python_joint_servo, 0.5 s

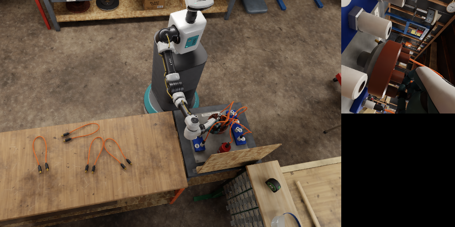R joints 67 10 47 84 -98 -146, 685 -86 973, 61 72 -34, -74 67 8, 0, tips 12 39 102, 18 63 108, 7 45 62, -10 43 56, -22 41 51. Torso joints 275. Base. Camera 1045 -763 2387, -37 28 -89, 43 90 10
arm.servo_j([1.164, 0.169, 0.829, 1.463, -1.717, -2.555])
arm.gripper.move(0.000)
arm.move_thumb(0.012, 0.039, 0.102)
arm.move_index(0.018, 0.063, 0.108)
arm.move_middle(0.007, 0.045, 0.062)
arm.move_ring(-0.010, 0.043, 0.056)
arm.move_little(-0.022, 0.041, 0.051)
torso.move(0.275)
base.move(0.000, 0.000, 0.000)

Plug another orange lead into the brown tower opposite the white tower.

arm.servo_j([1.135, 0.176, 0.895, 1.489, -1.707, -2.551])
arm.gripper.move(0.007)
arm.move_thumb(0.012, 0.035, 0.103)
arm.move_index(0.018, 0.068, 0.108)
arm.move_middle(0.007, 0.045, 0.063)
arm.move_little(-0.021, 0.041, 0.051)
